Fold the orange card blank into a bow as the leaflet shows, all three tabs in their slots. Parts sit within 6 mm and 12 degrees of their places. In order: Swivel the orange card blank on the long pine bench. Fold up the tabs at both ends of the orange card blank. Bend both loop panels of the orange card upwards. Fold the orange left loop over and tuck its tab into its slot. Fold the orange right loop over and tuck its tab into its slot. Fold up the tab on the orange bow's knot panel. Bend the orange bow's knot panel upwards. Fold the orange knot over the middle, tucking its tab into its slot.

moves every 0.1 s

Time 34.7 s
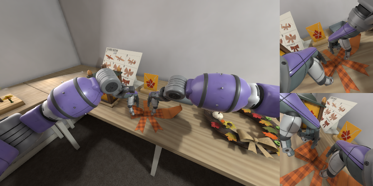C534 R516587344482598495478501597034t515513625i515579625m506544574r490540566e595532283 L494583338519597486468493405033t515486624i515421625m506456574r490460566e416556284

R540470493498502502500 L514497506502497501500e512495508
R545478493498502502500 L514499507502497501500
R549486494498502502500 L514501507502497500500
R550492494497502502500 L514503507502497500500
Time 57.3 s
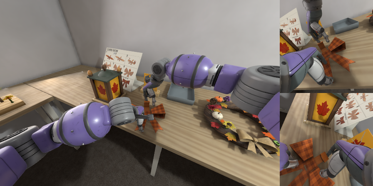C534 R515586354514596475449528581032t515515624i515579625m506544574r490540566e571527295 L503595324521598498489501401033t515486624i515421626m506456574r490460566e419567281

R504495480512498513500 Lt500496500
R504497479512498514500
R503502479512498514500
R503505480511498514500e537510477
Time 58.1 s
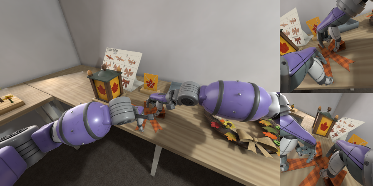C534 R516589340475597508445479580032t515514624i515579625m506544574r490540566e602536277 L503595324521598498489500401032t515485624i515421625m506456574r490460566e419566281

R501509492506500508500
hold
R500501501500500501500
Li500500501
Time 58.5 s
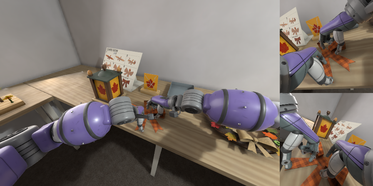C534 R516590339470595512446473580032t515514624i515579625m506544574r490540566e606540274 L503595324521598497489500401032t515485624i515421625m506456574r490460566e419566281

hold
Li500499501
hold
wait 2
R500502500
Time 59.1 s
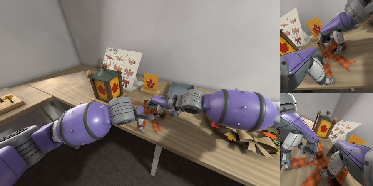C534 R516590339470595512446473580032t515514624i515579625m506544574r490540566e606540274 L503595324521598498490500401032t515485624i515422625m506456574r490460566e419566281

Li500498500
R500503501
R500503501
Lt500497500
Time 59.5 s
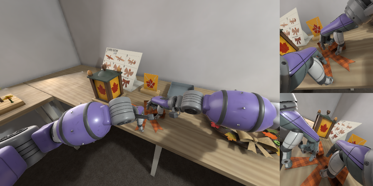C534 R516591339470595512446473580032t515514624i515579625m506544574r490540566e605540274 L503595324521598498489500401032t515485624i515421625m506456574r490460566e419566281

hold
Li500497501
R500497501
R500494501
R500495501 Li499497500
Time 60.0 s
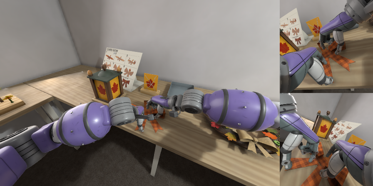C534 R515590339470595512446473580032t515514624i515579625m506544574r490540566e605540274 L503595324521598499490501401031t515485624i515422626m506456574r490460566e419566281

Lt499498500
Li499496500
hold
Li500496500
hold
Lt500498500
hold
R500498501500500499500 Li500496500
R500490504497500497500 Lt500499500
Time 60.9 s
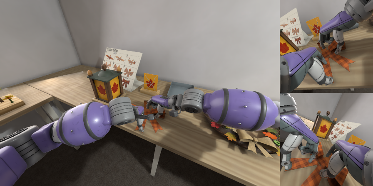C534 R516589339471595512446473580032t515514624i515579625m506544574r490540566e605539274 L503595324521598498489500401031t515485624i515421625m506456574r490460566e419566281

R500480509494500494500
R499476517492501490500e483471518 Li500496500
R498477524490501488500e473471524
R498482531489501488500e467476526
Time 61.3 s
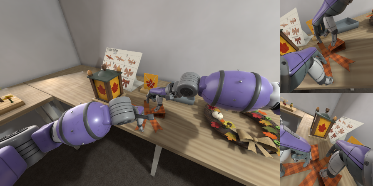C534 R516581345482598502444488582032t515514624i515579625m506544574r490540566e599530280 L503595324521598498490500401032t515485624i515420625m506456574r490460566e419566281

R498489535489501489500
R498498536490501488500
R497503536490501488500
R497511532490501488500 Lt500499500i500498501
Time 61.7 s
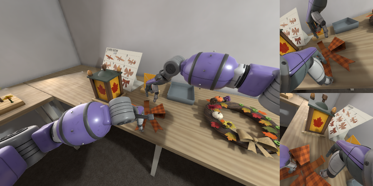C534 R515578358499599487445510583032t515514624i515579625m506544574r490540566e581525291 L503595324521598498490500401032t515485624i515420625m506456574r490460566e419566281

R498518527490501488500
R498524517491501489500
R498525507492502490500 Lt500499500
R499521498493502491500
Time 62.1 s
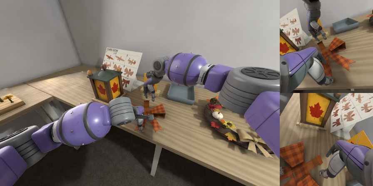C534 R515586364513595473449530581032t515514624i515579625m506544574r490540566e563529297 L503595324521598499490501401033t515486624i515420626m506456574r490460566e419566281

R499514494495501493500
R500508495497500496500 Li500498500
hold
Li499498499
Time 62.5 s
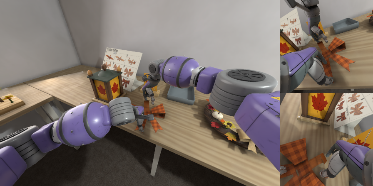C534 R515590362519593468452537579032t515514624i515579625m506544574r490540566e559530298 L503595324521598499490501401033t515486624i515420626m506456574r490460566e419566281

hold
hold
hold
R500501491e511494498
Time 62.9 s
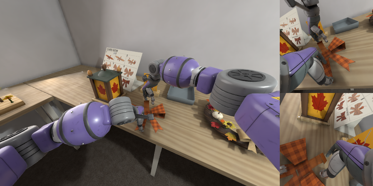C534 R514590362519593468452537579032t515514624i515579625m506544574r490540566e559530298 L503595324521598498489500401033t515486624i515420625m506456574r490460566e419566281

R500501482
R501498483
R501497490502500502500 Li500500501
R501496493504499505500
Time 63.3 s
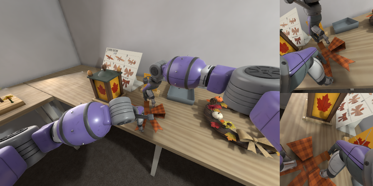C534 R515590356518594471451534580032t515514624i515579625m506544574r490540566e567527296 L503596324521598498489500401033t515486624i515420625m506456574r490460566e419566281

R502497492507499507500
R503495489509499510500
R503493487510498511500
R502495491507498508500
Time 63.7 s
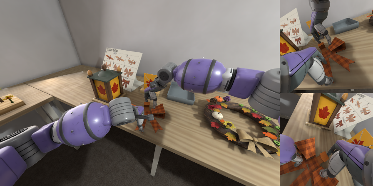C534 R515587352506598483446517582032t515514624i515580625m506544574r490540566e580527292 L503595324521598498490501401033t515486624i515420626m506456574r490460566e419567281

R501498496
hold
hold
hold
hold
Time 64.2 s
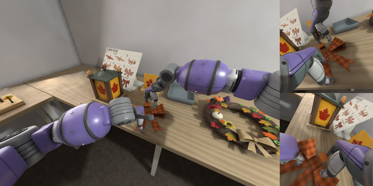C534 R515587351504599484445516582032t515514624i515580625m506544574r490540566e583527291 L503595324521598499490501401033t515486624i515420626m506456574r490460566e419567281

R500503506494506501500 Lt500498501i501500500
R500505511488511502500
R500507513485513503500
R501508513486513504500 Lt499498500
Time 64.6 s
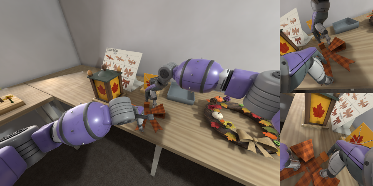C534 R515589354499596471455526585032t515514624i515580625m506544574r490540566e577529293 L503595324521598498490500401032t516486625i516420626m506456574r490460566e419566281

R501508509488510504500
R501507506490508504500
R501506504492506504500 Li500501500
R502506503493506504500
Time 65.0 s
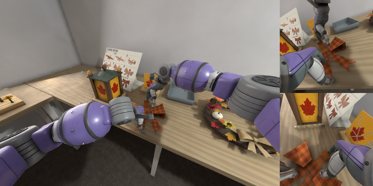C534 R515591356489590457464536586032t515514624i515579625m506544574r490540566e572533295 L503595324521598498490500401033t515486625i515420625m506456574r490460566e419566281

R502507499491507505500
R502506496489507506500 Li500501500
R501504494492505504500e500502501 Lt499498499
R500502494496502501500 Li499501500
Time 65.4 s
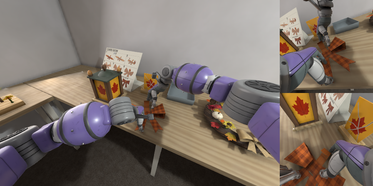C534 R515592355479583448468545584032t515514624i515579625m506544574r490540566e570535295 L503595324521598498490500401033t515486625i515420625m506456574r490460566e419566281

R500500497494497499500
R501498500491494498500
R499494499495492498500
R499491496501493498500
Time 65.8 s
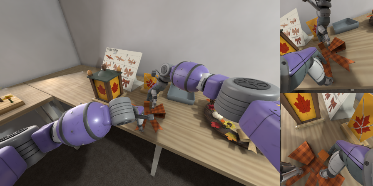C534 R515591353484579440464552578033t515514624i515580625m506544574r490540566e564535297 L503595324521598499489501401033t515486624i515421625m506456574r490460566e419566281

R500492496503495499500i500499500 Li500501500
hold
R500500501i500498500
Lt499497501
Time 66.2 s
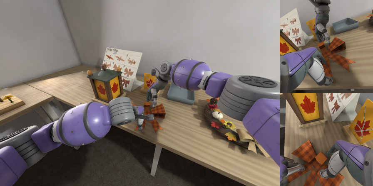C534 R516589353488580442461550577033t515514624i515581625m506544574r490540566e566533296 L503595324521598499490501401033t515486624i515420625m506456574r490460566e419566281

Ri500497500
hold
hold
hold
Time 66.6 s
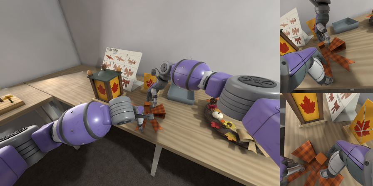C534 R516589353488580442461550577032t515514624i515580625m506544574r490540566e566533296 L503595324521598498489500401033t515486625i515420625m506456574r490460566e419566281

R500498496506497500500i500497500
R500495492511494500500 Lt500497500
R501493488514492500500 Li501502500
R500495487515492500500i501498500
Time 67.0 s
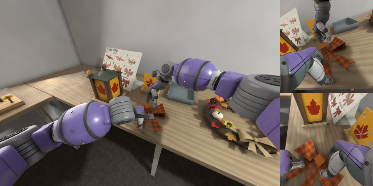C534 R516588350491587451456540580032t515514624i515579625m506544574r490540566e574531294 L503595324521598498490500401032t515486625i515420625m506456574r490460566e419566281

R500497486516492501500e532491486
R501499485515493502500
R501501484516495504500 Lt499497499
R501503485516496505500
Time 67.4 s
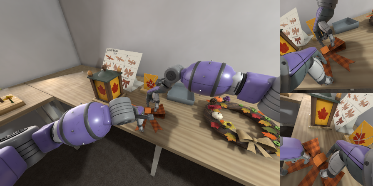C534 R516588346493595469448523582032t515514624i515578625m506544574r490540566e587530288 L503596324521598498490500401032t515486625i516421625m506456574r490460566e419567281

R500503489516497506500 Li500501500
R500502494515497506500i500500501
R500501495513499507500i500501500 Li499501501
R501500495512500508500
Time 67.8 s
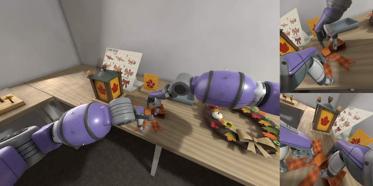C534 R516588343485599493444498583032t515514624i515579626m506544574r490540566e597532282 L503596324521598498490501401032t515486624i515421625m506456574r490460566e419567281

R501502493511500508500
R501505491510499508500
R500507492510499508500
R500507495509500507500
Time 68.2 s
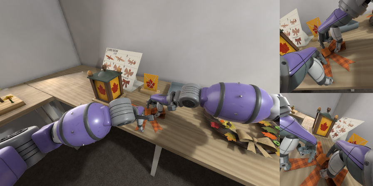C534 R516589340474596508445479581032t515514624i515579625m506544574r490540566e604537276 L503596324521598499489501401032t515486624i515422626m506456574r490460566e419567281

R500505498506500504500 Lt500497500i500500499
Li500499499
Lt500497501
Lt500497501
